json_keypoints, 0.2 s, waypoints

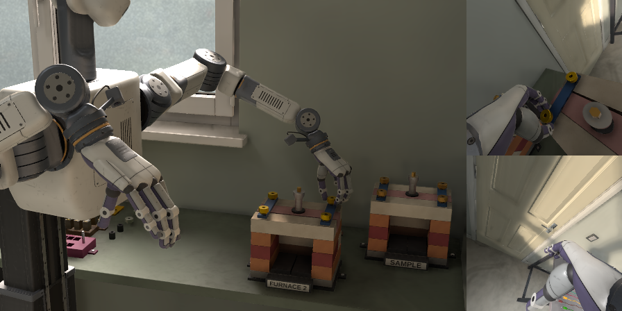R 419 -381 491, 0 0 -100, 100 0 0, 96, tips 15 -12 123, 21 106 124, 4 106 125, -13 107 122, -28 104 102. L 442 579 209, -1 0 -100, -95 31 1, 29, tips 15 -25 124, 24 -68 125, 6 -69 125, -10 -41 64, -22 -39 58. Base. Camera 929 -1181 896, -39 87 -30, 91 41 0
{"right": {"points": [419.4, -381.4, 611.4, 361.3, -381.2, 491.4, 477.3, -381.3, 491.3], "thumb": [15.0, -12.0, 123.1], "index": [21.1, 105.7, 124.2], "middle": [4.0, 106.3, 125.3], "ring": [-12.5, 106.7, 121.6], "little": [-28.1, 104.4, 102.2]}, "left": {"points": [442.3, 578.6, 328.6, 418.5, 586.6, 208.7, 464.7, 571.4, 208.4], "thumb": [14.6, -25.1, 124.2], "index": [23.6, -68.4, 125.4], "middle": [5.9, -69.0, 125.4], "ring": [-10.1, -41.2, 64.0], "little": [-21.5, -39.4, 58.1]}, "base": [0.0, 0.0, 0.000]}

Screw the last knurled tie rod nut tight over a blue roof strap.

{"right": {"points": [420.2, -381.0, 611.0, 362.0, -380.9, 491.1, 478.0, -381.0, 490.9], "thumb": [14.9, -12.0, 123.1]}, "left": {"points": [443.2, 578.2, 328.6, 418.1, 579.8, 208.7, 466.8, 577.1, 208.4], "thumb": [14.7, -25.0, 124.3], "middle": [5.8, -69.1, 125.4], "ring": [-10.1, -41.3, 65.3], "little": [-21.8, -39.6, 59.1]}}
